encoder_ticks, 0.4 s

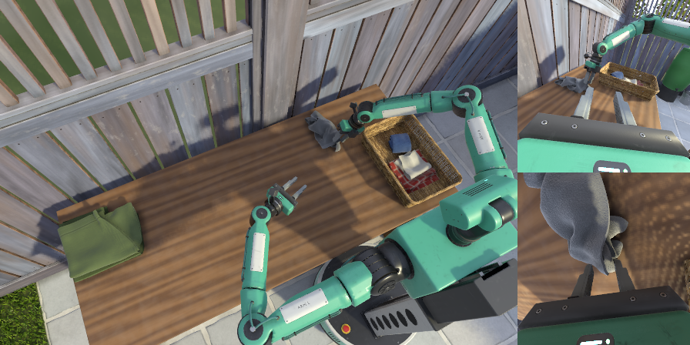R joints 96 24 -122 83 114 -42 59, 665 -63 859, 7 37 -92, -21 -90 -38, 37. L joints -21 84 10 122 162 -40 -88, 471 284 1077, 32 -93 -15, -95 -33 1, 36. Torso joints 638. Base. Camera 46 667 2326, 39 -19 -90, -43 -90 1
3143,2321,657,2991,3346,1574,2720,37,1810,2999,2167,3435,3895,1592,1045,36,638,0,0,2048

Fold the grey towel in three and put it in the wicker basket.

3138,2321,659,2989,3345,1577,2719,37,1810,2999,2166,3435,3895,1592,1044,36,638,0,0,2048
